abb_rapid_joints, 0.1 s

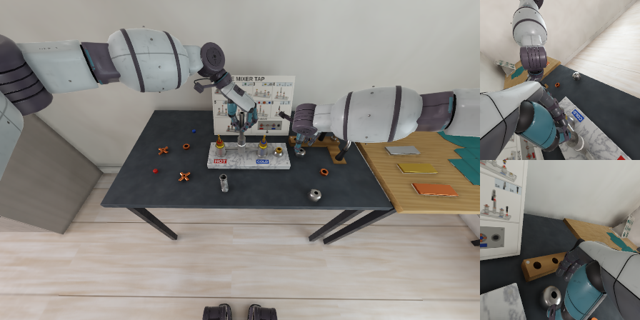R joints 119 47 -118 106 49 -82 121, 740 -291 852, 1 -1 -100, 63 -77 2, 60, tips 21 18 153, 34 98 154, 9 99 155. L joints 119 33 -102 89 126 -58 -62, 718 4 982, 1 0 -100, 25 97 0, 3, tips 30 -45 153, 33 -67 153, 9 -72 152. Torso joints 457. Base. Head 1 52. Camera 203 3 1408, 62 1 -78, 2 -100 0
T_ROB_R: MoveAbsJ [118.7,47.1,-117.9,106.3,49.0,-82.0,121.2], vmax, fine, tool0;
T_ROB_R: g_MoveTo 60.0;
T_ROB_R: Set_thumb [21.2,17.9,153.1];
T_ROB_R: Set_index [33.8,98.0,154.5];
T_ROB_R: Set_middle [9.3,98.5,154.7];
T_ROB_L: MoveAbsJ [119.4,33.3,-102.4,88.7,125.9,-58.0,-61.8], vmax, fine, tool0;
T_ROB_L: g_MoveTo 3.5;
T_ROB_L: Set_thumb [29.7,-45.4,153.5];
T_ROB_L: Set_index [33.0,-66.9,153.5];
T_ROB_L: Set_middle [8.6,-71.6,151.8];
Set_torso [456.5];
Set_base [0.0,0.0,0.0];
Set_head [1.0,51.6];

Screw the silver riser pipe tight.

T_ROB_R: MoveAbsJ [118.6,47.1,-117.9,106.2,49.0,-81.8,121.1], vmax, fine, tool0;
T_ROB_R: g_MoveTo 59.8;
T_ROB_R: Set_thumb [21.4,17.6,153.1];
T_ROB_R: Set_index [33.8,97.5,154.5];
T_ROB_R: Set_middle [9.2,98.2,154.6];
T_ROB_L: MoveAbsJ [119.3,32.8,-102.2,88.2,126.1,-57.9,-61.9], vmax, fine, tool0;
T_ROB_L: g_MoveTo 4.0;
T_ROB_L: Set_thumb [28.7,-44.4,153.5];
T_ROB_L: Set_index [32.9,-67.7,153.3];
T_ROB_L: Set_middle [8.6,-72.6,151.8];
Set_base [0.0,-0.1,0.0];
